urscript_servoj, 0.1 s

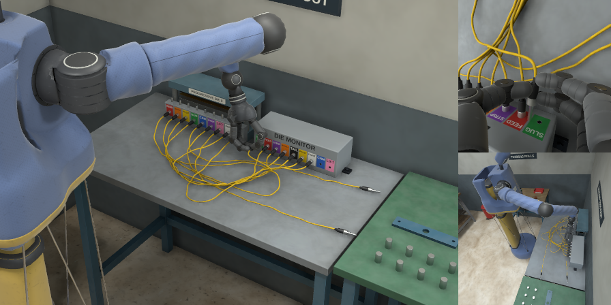R joints 93 36 -124 87 -82 -2 61, 753 -422 50, -17 -38 -91, 13 91 -40, 4, tips 0 -15 158, 15 10 160, -15 13 161. Torso joints 835. Base. Camera -1207 -1221 1414, 76 35 -55, 41 -91 0
servoj([1.6211, 0.6210, -2.1603, 1.5123, -1.4270, -0.0374, 1.0565])
rq_move(248)
set_thumb([0.000, -0.015, 0.158])
set_index([0.015, 0.010, 0.160])
set_middle([-0.015, 0.013, 0.161])
set_torso([0.835])
set_base([0.000, 0.000, 0.0000])

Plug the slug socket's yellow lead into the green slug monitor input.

servoj([1.6324, 0.5837, -2.2165, 1.5114, -1.3812, -0.0295, 1.0272])
rq_move(255)
set_thumb([0.000, -0.002, 0.151])
set_index([0.015, -0.001, 0.154])
set_middle([-0.015, 0.000, 0.154])
set_base([0.000, 0.000, 0.0007])
